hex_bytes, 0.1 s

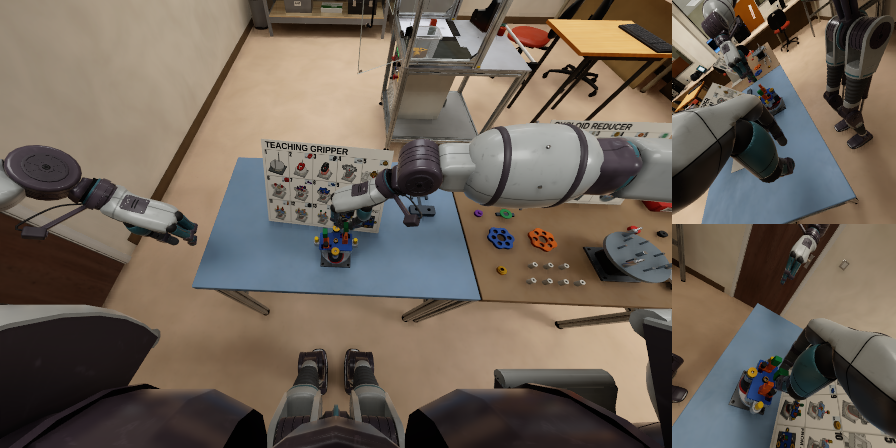R 30 537 306, -6 100 0, -98 -6 16, 0, tips 21 45 153, 24 73 154, 9 56 79. L -398 522 251, 0 100 0, -100 0 0, 13, tips 22 -35 153, 23 -81 155, 9 -54 92. Base. Head 0 60. Camera 748, 0 87 50, 100 0 0

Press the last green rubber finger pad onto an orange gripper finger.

8037FB80C800800800FF0800800800800800800800800800800800800800800800E43800800800800800800800800800800800800800800
